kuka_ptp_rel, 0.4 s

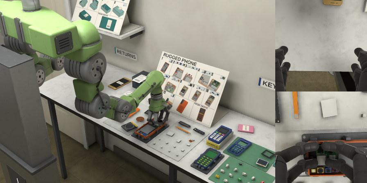R joints -8 5 36 56 132 120 -34, 539 -165 19, 0 -11 -99, -100 0 0, 4, tips 18 -11 130, 18 9 130, -18 15 131, -18 -14 131. L joints 19 0 76 29 130 134 -159, 531 357 164, 0 0 -100, 0 -100 0, 126, tips 18 74 147, 18 -74 147, -18 -74 147, -18 74 147. Torso joints 778. Base. Camera -617 -1088 1077, 63 59 -50, 66 -75 -3

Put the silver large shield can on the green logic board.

R: GRIP(16.5)
R: SET_thumb({thumb_x 0.0, thumb_y -1.7, thumb_z 0.5})
R: SET_index({index_x 0.0, index_y 1.9, index_z 0.5})
R: SET_middle({middle_x 0.0, middle_y 1.1, middle_z 0.6})
R: SET_ring({ring_x 0.0, ring_y -0.9, ring_z 0.5})
